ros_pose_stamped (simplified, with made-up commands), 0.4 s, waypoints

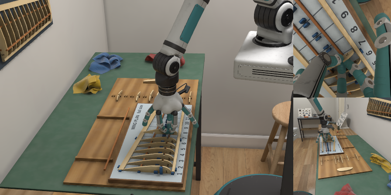R 341 422 60, 1 -5 -100, -21 98 -5, 2, tips 0 -8 146, 92 -30 144, 6 7 147, -6 7 147, -89 -29 145. Base. Camera -86 1622 840, 34 -82 -46, -93 -36 -5
pose: {position: {x: 0.3413, y: 0.4223, z: 0.0596}, orientation: {x: -0.105, y: 0.994, z: -0.026, w: 0.004}}
gripper: {position: 0.0018}
thumb: {thumb_x: 0.0000, thumb_y: -0.0084, thumb_z: 0.1459}
index: {index_x: 0.0920, index_y: -0.0303, index_z: 0.1444}
middle: {middle_x: 0.0062, middle_y: 0.0069, middle_z: 0.1472}
ring: {ring_x: -0.0060, ring_y: 0.0068, ring_z: 0.1471}
little: {little_x: -0.0890, little_y: -0.0293, little_z: 0.1453}
base: {forward: 0.0000, left: 0.0000, turn_left: 0.000}

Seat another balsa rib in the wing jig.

pose: {position: {x: 0.3411, y: 0.4216, z: 0.0485}, orientation: {x: -0.104, y: 0.994, z: -0.026, w: 0.005}}
gripper: {position: 0.0000}
thumb: {thumb_x: 0.0000, thumb_y: -0.0022, thumb_z: 0.1426}
index: {index_x: 0.0919, index_y: -0.0304, index_z: 0.1444}
middle: {middle_x: -0.0009, middle_y: -0.0010, middle_z: 0.1412}
ring: {ring_x: 0.0002, ring_y: 0.0002, ring_z: 0.1419}
little: {little_x: -0.0889, little_y: -0.0293, little_z: 0.1454}
base: {forward: 0.0004, left: 0.0002, turn_left: 0.000}
